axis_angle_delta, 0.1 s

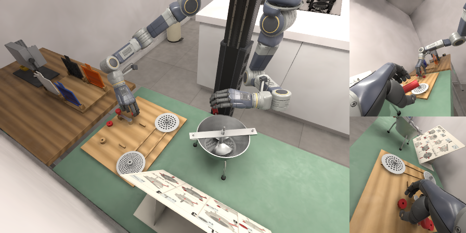R 570 -213 49, 0 0 -100, 35 94 0, 45, tips 15 17 124, 24 76 125, 6 76 125, -10 40 66, -22 39 59. L 386 143 150, 23 -72 -66, -52 49 -70, 45, tips 14 -17 124, 21 -76 125, 4 -77 125, -12 -78 122, -27 -79 109. Base. Camera 916 357 710, -49 -43 -76, -60 80 -5

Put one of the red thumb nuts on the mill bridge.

right position: 0.0 0.0 -1.5; rotation: 0.35 0.93 -0.06 0.3; gripper: 4.4; thumb: 0.0 0.0 0.0; index: 0.0 0.0 0.0; middle: 0.0 0.0 0.0; ring: 0.0 0.0 0.0; little: 0.0 0.0 0.0
left position: 0.2 -0.7 -0.6; rotation: 0.90 0.08 0.44 0.1; gripper: 4.5; thumb: 0.0 0.0 0.0; index: 0.0 0.0 0.0; middle: 0.0 0.0 0.0; little: 0.0 0.0 0.0
base: 0.0 0.0 0.0
